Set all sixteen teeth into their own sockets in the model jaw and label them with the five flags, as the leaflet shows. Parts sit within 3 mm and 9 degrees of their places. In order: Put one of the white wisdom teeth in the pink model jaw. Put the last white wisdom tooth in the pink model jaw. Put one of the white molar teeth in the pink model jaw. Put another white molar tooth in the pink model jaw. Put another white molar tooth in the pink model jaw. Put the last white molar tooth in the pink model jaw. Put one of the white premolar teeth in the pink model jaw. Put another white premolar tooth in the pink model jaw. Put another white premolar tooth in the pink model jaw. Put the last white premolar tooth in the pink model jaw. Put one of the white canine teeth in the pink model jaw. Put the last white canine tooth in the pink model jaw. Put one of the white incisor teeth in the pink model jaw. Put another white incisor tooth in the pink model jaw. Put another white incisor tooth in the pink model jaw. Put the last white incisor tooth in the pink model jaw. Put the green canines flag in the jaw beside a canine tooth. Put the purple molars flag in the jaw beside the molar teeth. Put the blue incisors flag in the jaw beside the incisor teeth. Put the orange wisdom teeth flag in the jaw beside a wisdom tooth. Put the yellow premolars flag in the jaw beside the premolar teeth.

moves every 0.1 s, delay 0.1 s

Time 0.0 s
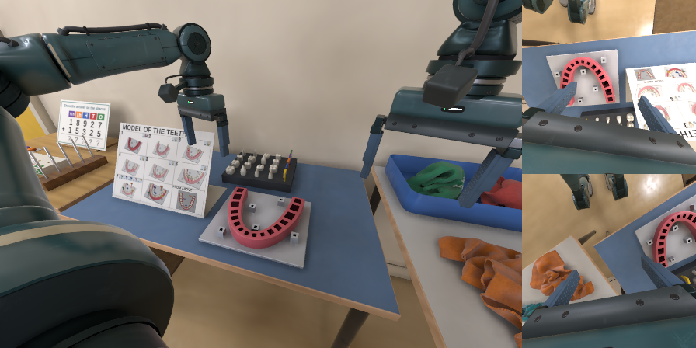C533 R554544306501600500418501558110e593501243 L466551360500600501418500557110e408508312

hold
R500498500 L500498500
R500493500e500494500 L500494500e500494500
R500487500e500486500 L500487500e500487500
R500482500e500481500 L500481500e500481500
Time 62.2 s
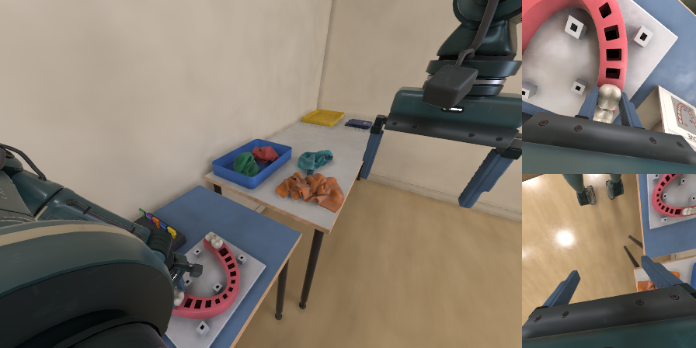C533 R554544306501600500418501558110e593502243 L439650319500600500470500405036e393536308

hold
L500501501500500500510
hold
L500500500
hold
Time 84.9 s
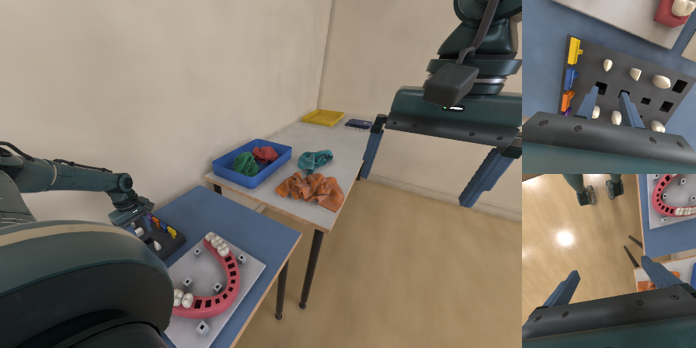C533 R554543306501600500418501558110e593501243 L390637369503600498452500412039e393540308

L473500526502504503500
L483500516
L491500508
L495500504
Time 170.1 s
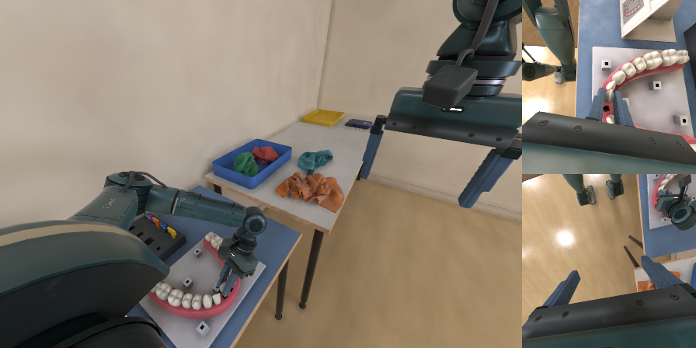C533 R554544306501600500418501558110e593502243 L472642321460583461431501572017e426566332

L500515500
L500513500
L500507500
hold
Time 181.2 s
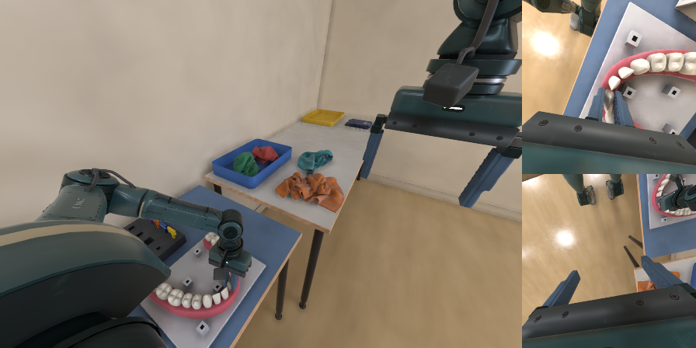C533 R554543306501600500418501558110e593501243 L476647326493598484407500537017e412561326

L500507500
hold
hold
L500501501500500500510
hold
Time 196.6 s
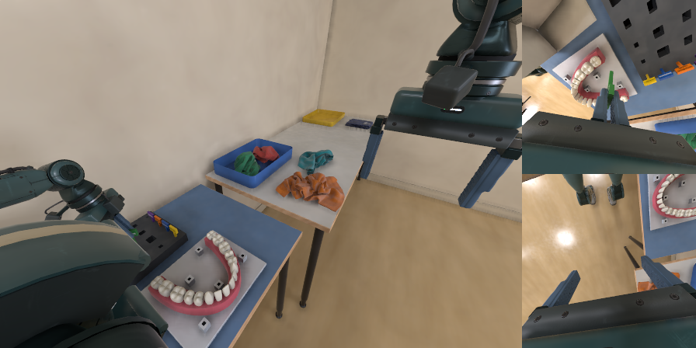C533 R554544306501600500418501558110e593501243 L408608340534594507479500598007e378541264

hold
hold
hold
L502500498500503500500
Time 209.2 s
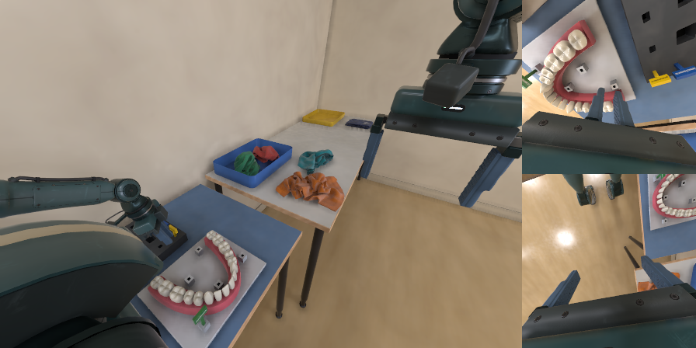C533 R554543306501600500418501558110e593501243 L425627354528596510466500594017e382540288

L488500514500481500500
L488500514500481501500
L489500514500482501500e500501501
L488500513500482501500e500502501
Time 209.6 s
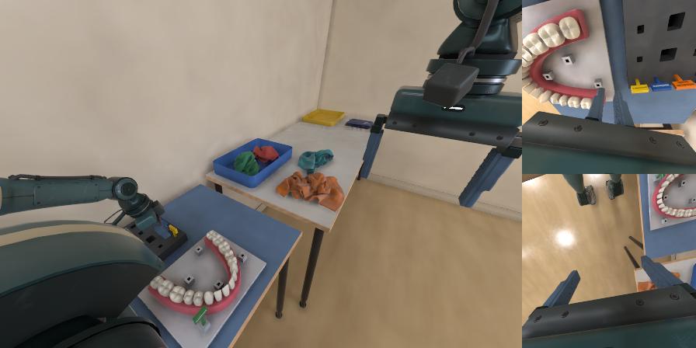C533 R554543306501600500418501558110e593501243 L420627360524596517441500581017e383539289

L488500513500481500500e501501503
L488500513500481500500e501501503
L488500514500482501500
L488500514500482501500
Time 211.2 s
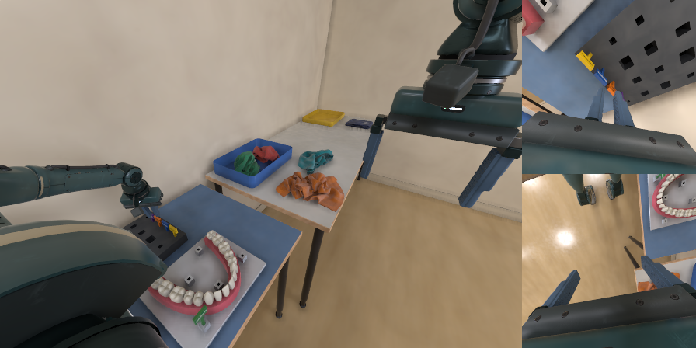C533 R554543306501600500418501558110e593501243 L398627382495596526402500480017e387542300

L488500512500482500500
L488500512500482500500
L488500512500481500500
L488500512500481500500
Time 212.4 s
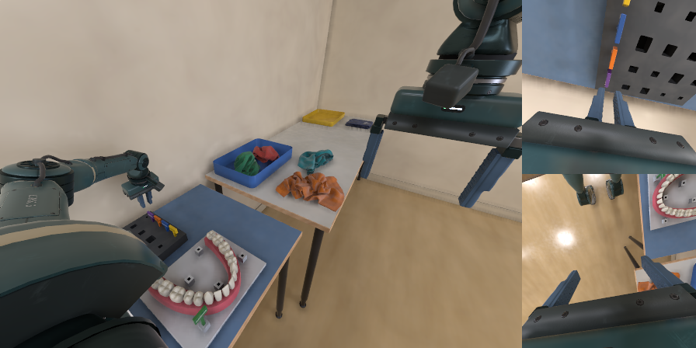C533 R554543306501600500418501558110e593501243 L383628397479597513447500415017e401551318

L496500505
L498500503
hold
hold
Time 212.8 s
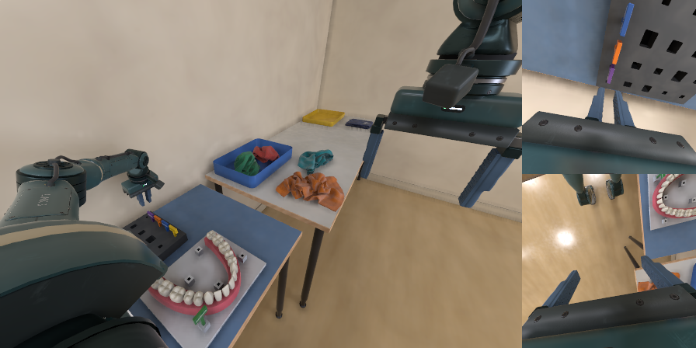C533 R554543306501600500418501558110e593501243 L381628399478597513448500415017e404553320

hold
L499500500
hold
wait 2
L501508500500501500506
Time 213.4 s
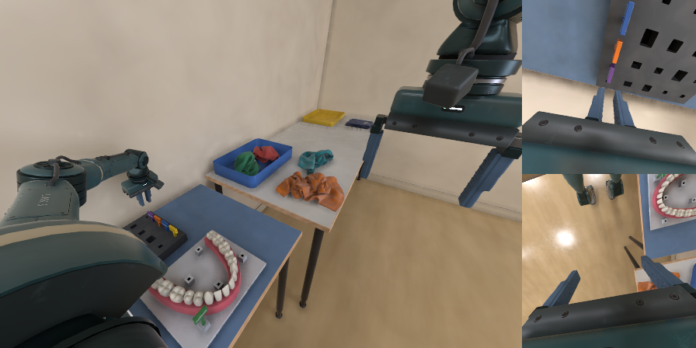C533 R554543306501600500418501558110e593501243 L381628399478597513448500415017e404553320

L501517499
L501525499e509506506
L500529500501500500500
L500526501
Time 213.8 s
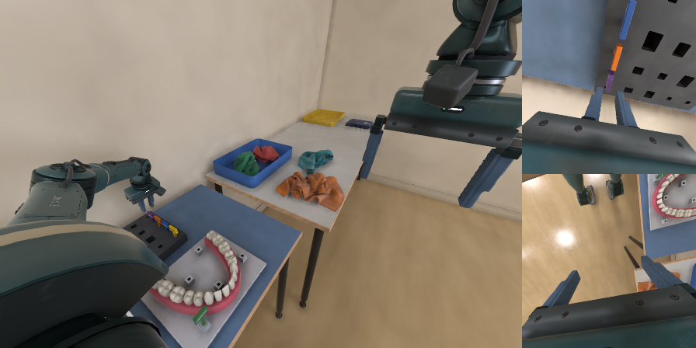C533 R554544306501600500418501558110e593501243 L382636399478597513447500415023e406555322

L500521499
L500515500
L500512500
L500507500
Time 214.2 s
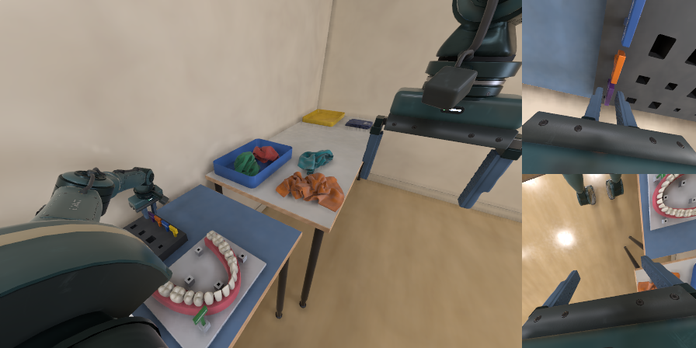C533 R554544306501600500418501558110e593501243 L381645399478597514447500415023e410561324

hold
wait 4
L500499501
hold
hold
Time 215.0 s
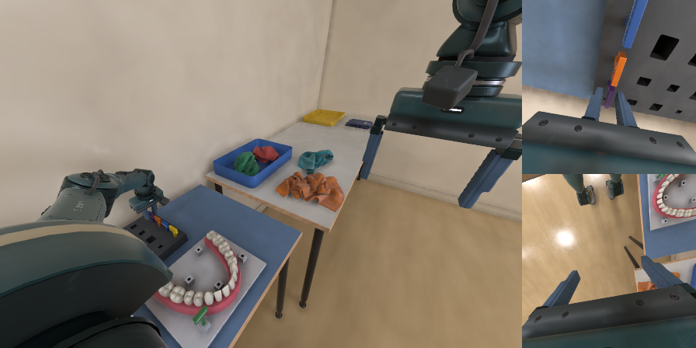C533 R554544306501600500418501558110e593501243 L381646399478597514447500415023e412562325

hold
L500500500500500500483
hold
hold
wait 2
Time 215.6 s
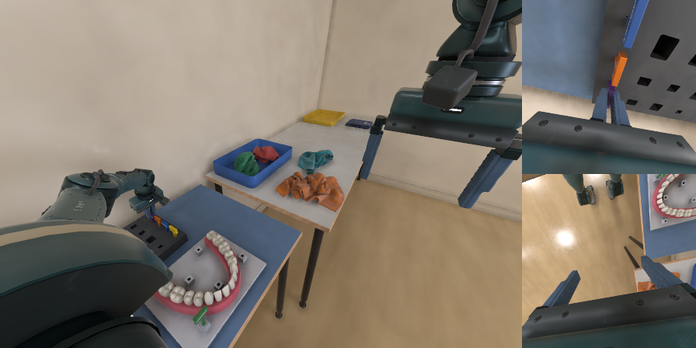C533 R554544306501600500418501558110e593501243 L381646399478597514447500415008e412562325

hold
L500496500
L500487500
L500477500500501500500
L500470500500502500500
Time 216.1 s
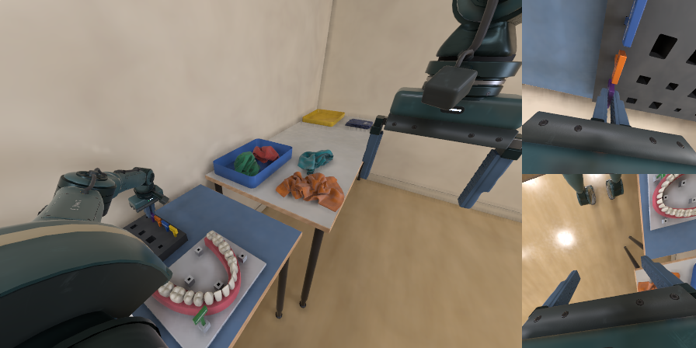C533 R554544306501600500418501558110e593501243 L381643399478597514447500415007e410560324

L501472500500506499500
L502479500500513499500
L502485499500517500500
L503487498500519500500
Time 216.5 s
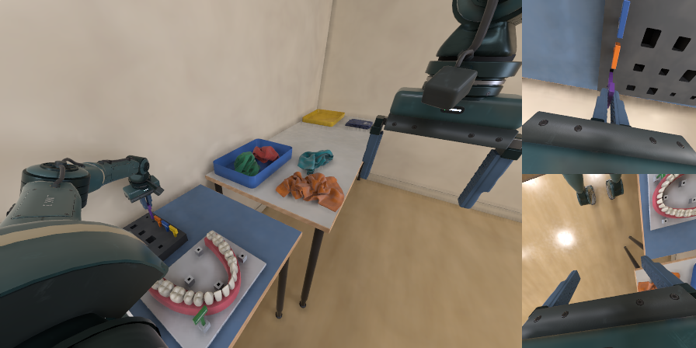C533 R554544306501600500418501558110e593501243 L382632399480597516438500421007e403553320

L505488497500519500500
L506488496500519500500
L506489495500519500500
L507491494500518500500
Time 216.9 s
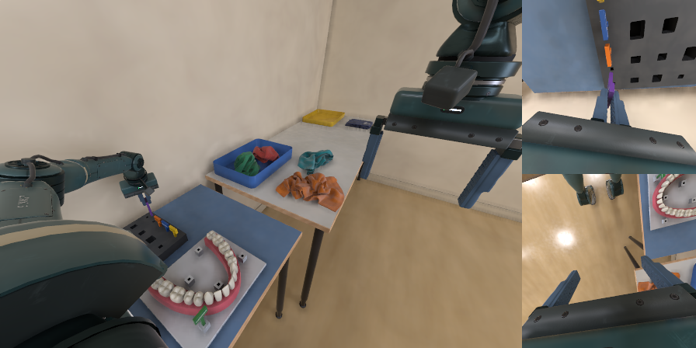C533 R554544306501600500418501558110e593501243 L384626398485597521418500443007e398550315

L508492493500518499500
L509493492500519499500
L509494491500519500500
L510496491500518500500
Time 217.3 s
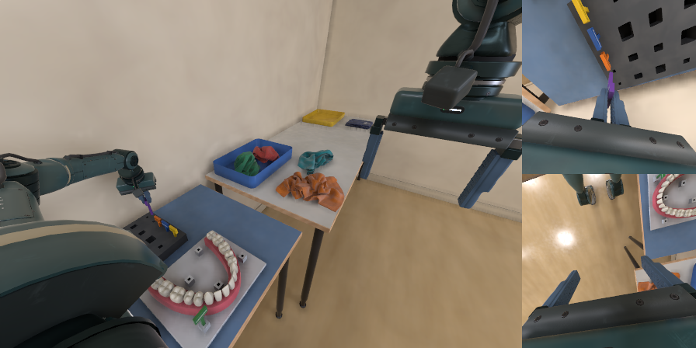C533 R554544306501600500418501558110e593501243 L387622395492597525405500468007e393547310

L510497490499518500500
L510498490499519500500
L510499490500519500500
L511500490500519499500e493499491
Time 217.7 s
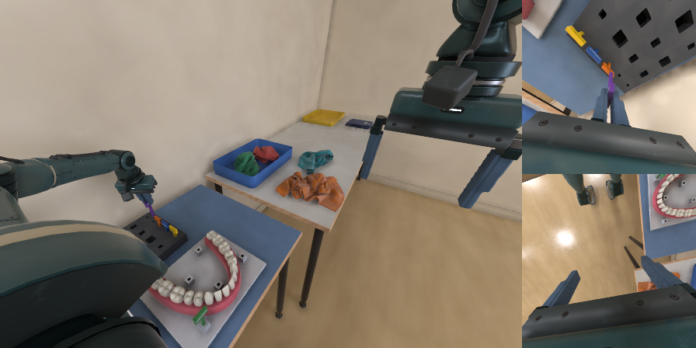C533 R554544306501600500418501558110e593501243 L392621391499597526400500496007e390544305

L511500490500519499500e494501491
L511500490500518500500
L510500490500518500500
L510500490500519500500
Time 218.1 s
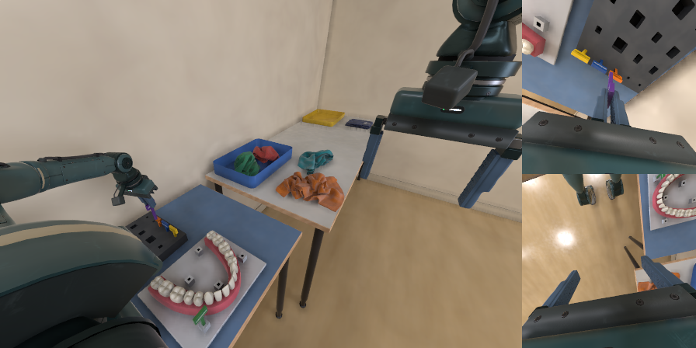C533 R554544306501600500418501558110e593501243 L396621386506597525403500524007e388544301

L510500489500519500500
L510500489499518499500
L510500490499518500500
L511500489500519500500
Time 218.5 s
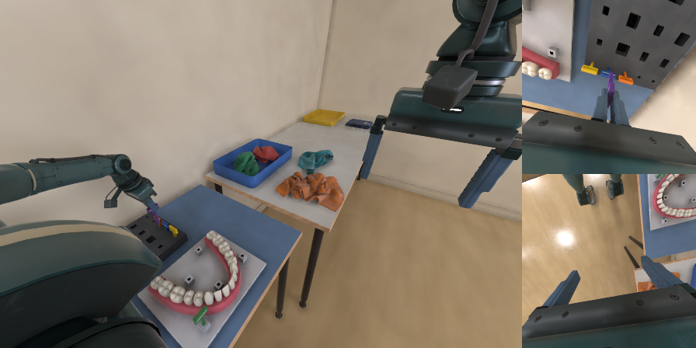C533 R554544306501600500418501558110e593501243 L401621381513597522414500551007e387543299

L510500489500519500500
L510500489500519499500
L510500490500519499500
L510500489500518500500
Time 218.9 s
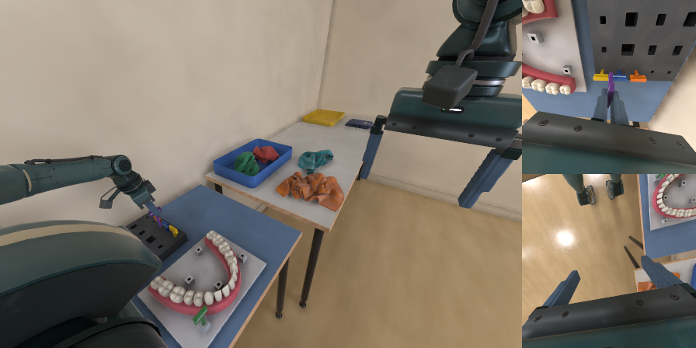C533 R554544306501600500418501558110e593501243 L405621377519597517432500574007e386542297

L510499489500518500500
L509499489500519500500
L510500489500519500500
L510500489500518500500
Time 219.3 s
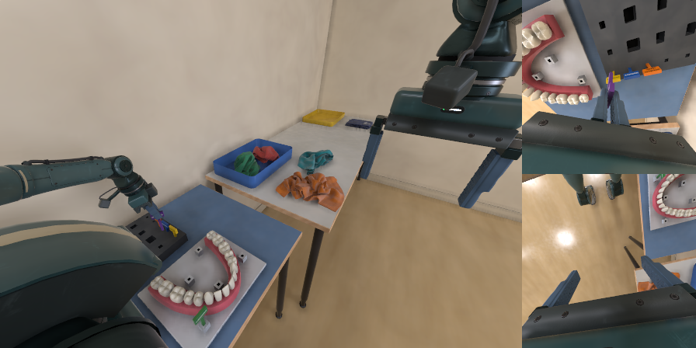C533 R554544306501600500418501558110e593501243 L410621372523597511456500590007e385542296

L509500489500518500500
L509500489500519500500
L510500489500519500500
L510500489499519499500
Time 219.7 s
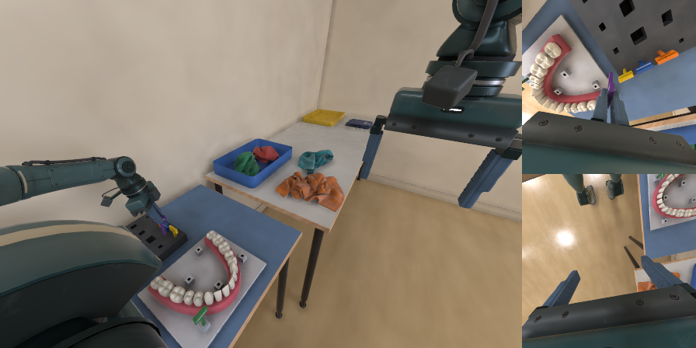C533 R554544306501600500418501558110e593501243 L414621367525597505483500599007e385542296

L509500489499518499500
L509500489500518500500
L509500488500519500500
L508500488500519500500
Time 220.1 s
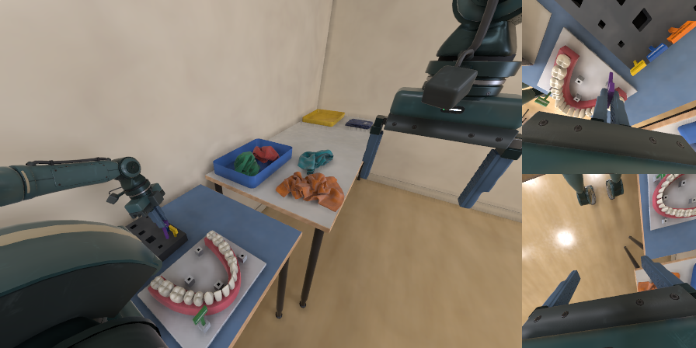C533 R554544306501600500418501558110e593501243 L418621362526597497511500599007e385542296

L509500489500518500500
L509500489500518500500e499504499
L509500489500519500500
L508500489500519500500
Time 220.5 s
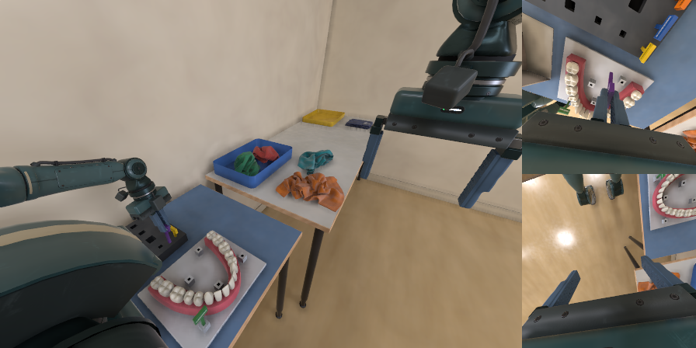C533 R554544306501600500418501558110e593501243 L422621357523597490539500592007e385543296

L508500489500519500500
L508500489500518500500
L509500489500518499500
L508500489500519499500
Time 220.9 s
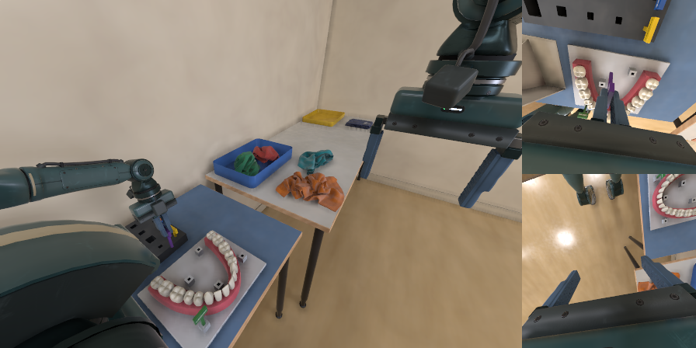C533 R554544306501600500418501558110e593501243 L426621352519597484564500577007e386543297

L508500489500519500500
L508500490500518500500
L508500490500518500500
L508500489499519500500
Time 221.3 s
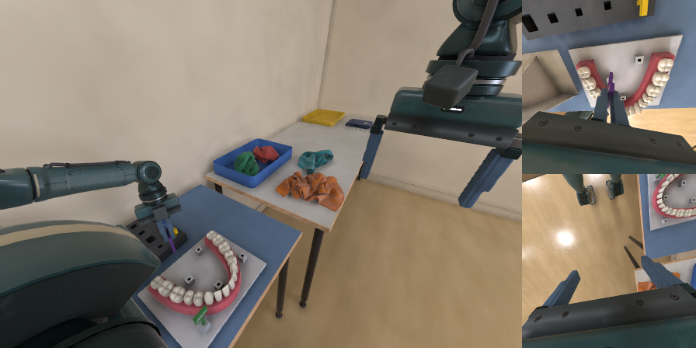C533 R554544306501600500418501558110e593501243 L429621348515597479583500556007e386543298

L508500489500519500500
L508500490500519500500
L508500490500519500500
L508501490500518500500
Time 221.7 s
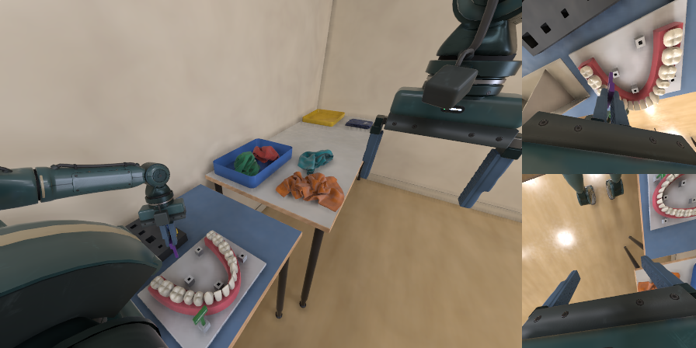C533 R554544306501600500418501558110e593501243 L433621343507597476596500529007e387543299

L508502490500518500500
L508503490500519500500
L507505491500519500500
L506507492500518500500
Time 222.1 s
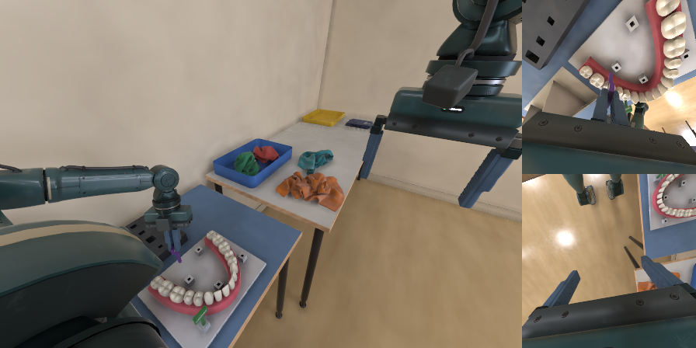C533 R554544306501600500418501558110e593501243 L437622339500597475600500501007e388543301

L505509493499518499500
L504511494499519499500
L503512495500519500500
L502512497501519500500
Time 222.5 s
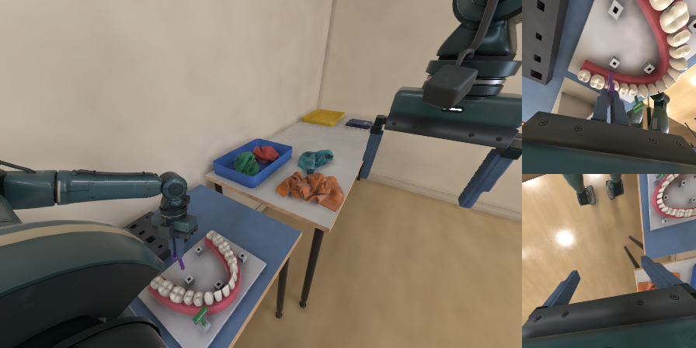C533 R554544306501600500418501558110e593501243 L439626335493597475596499473007e390544304

L501512499500517500500
L500512500500516500500
L500512500500512500500
L500511499500506500500
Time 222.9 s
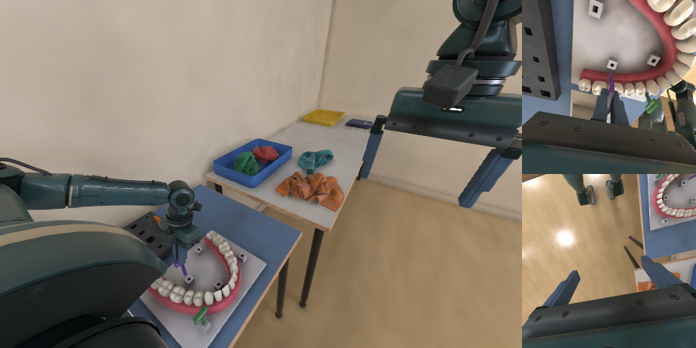C533 R554544306501600500418501558110e593501243 L439631335487597478585500448007e392546307

L500508500
L500505500
L500503500
hold
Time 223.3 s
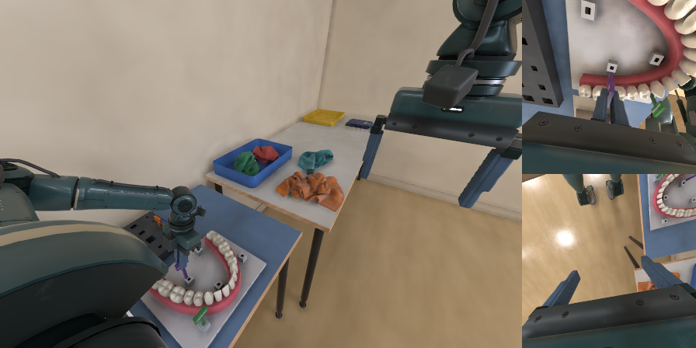C533 R554544306501600500418501558110e593501243 L439635335485597479582500443007e393547309

hold
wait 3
L501503502
L502506504
L502507503
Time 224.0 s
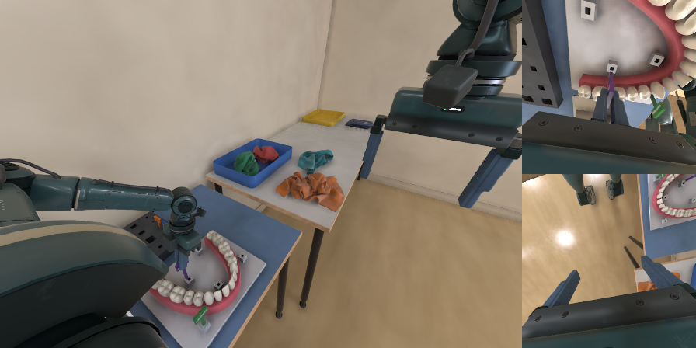C533 R554544306501600500418501558110e593501243 L440636335486597479583500444007e393547309

L502507501
L501508501
L500508500
hold
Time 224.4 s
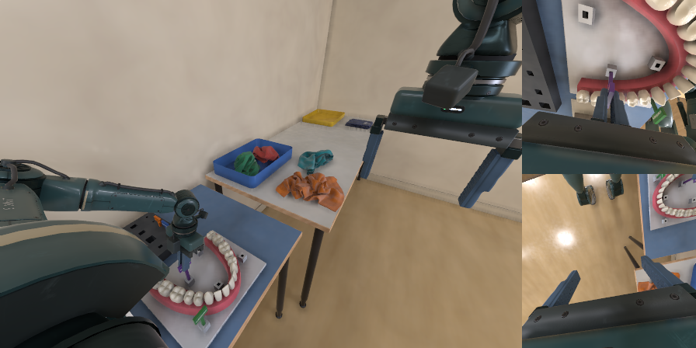C533 R554544306501600500418501558110e593501243 L440639336486597479583500444007e394548311

L500501500
hold
hold
L500505500
L500509500
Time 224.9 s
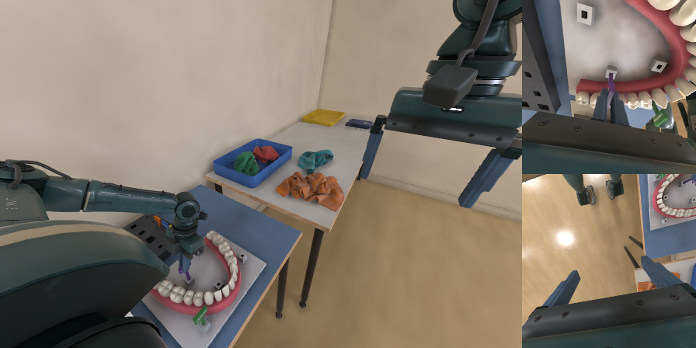C533 R554544306501600500418501558110e593501243 L440640336486597479583500444007e395549311

L500510500
L500509500
L500505500
hold
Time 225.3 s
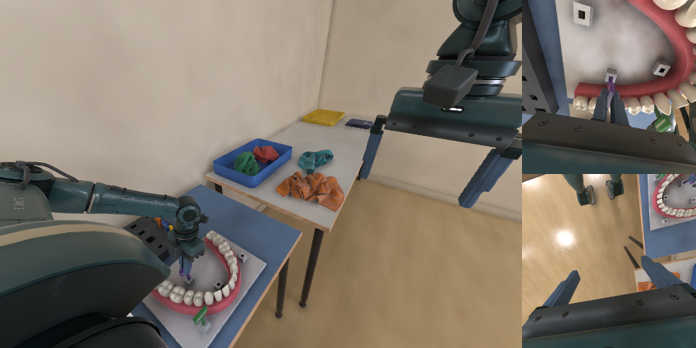C533 R554544306501600500418501558110e593501243 L440644336486597479583500444007e396550313

hold
L500502500500500500510
hold
hold
hold
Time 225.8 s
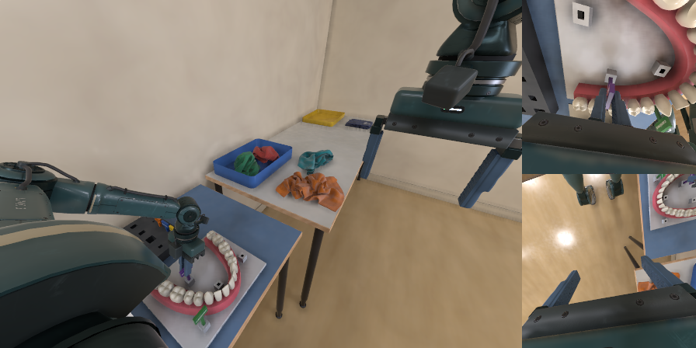C533 R554544306501600500418501558110e593501243 L440644336485597479583500444016e396550313

L500494500
L500486500
L499481500
L499481501
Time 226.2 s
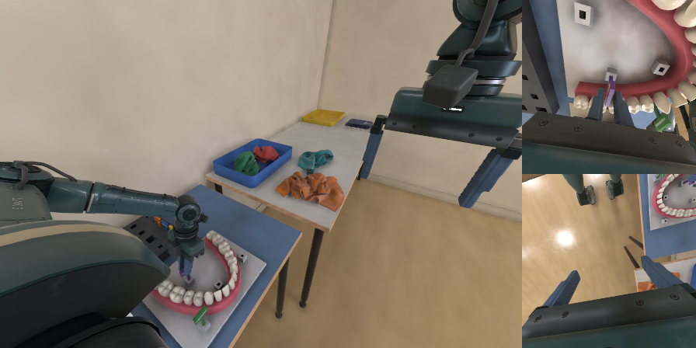C533 R554544306501600500418501558110e593501243 L440642336485597479583500444017e395549312

L497485504500498500500
L494492508501494499500
L491497512502489499500
L490498516502484499500
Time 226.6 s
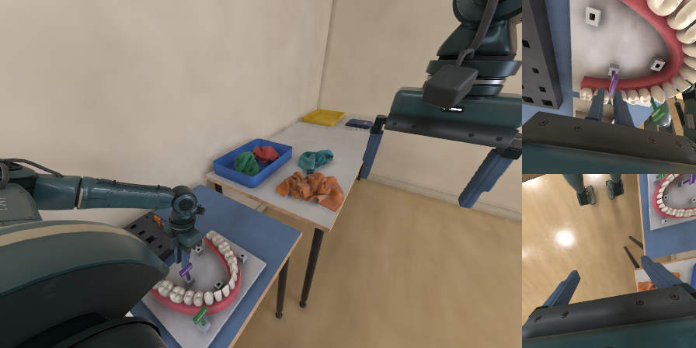C533 R554544306501600500418501558110e593501243 L439635338487597479585500447017e393547309

L488498518502482499500
L487499518503482499500
L487500518503482499500
L487501518503482500500
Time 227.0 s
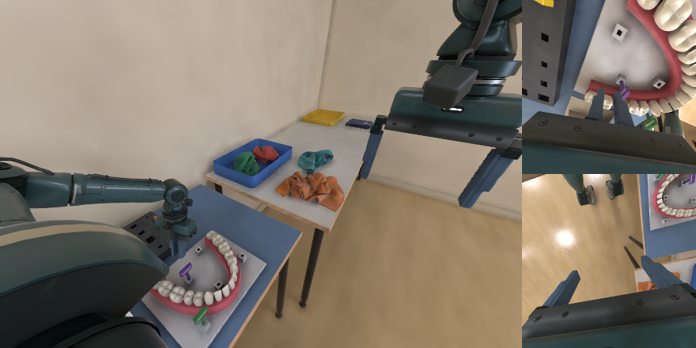C533 R554544306501600500418501558110e593501243 L434635345494598480596500470017e392546307

L487501519503482500500
L486500519503482500500
L486500518503481500500
L486500518503481500500
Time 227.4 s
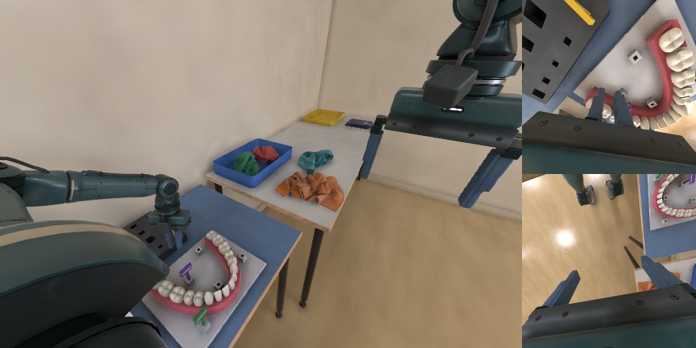C533 R554544306501600500418501558110e593501243 L428635353500599483600500498017e391545307

L487500519503482501500
L487500519504482501500
L486501519503482501500
L485500519503482501500
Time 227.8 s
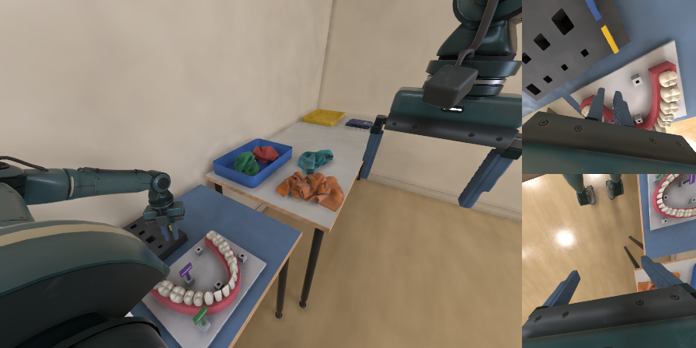C533 R554544306501600500418501558110e593501243 L422635361503599489597500526017e392546307

L487500519503482501500
L486500519503482502500
L486500519503482502500
L485500519503482502500
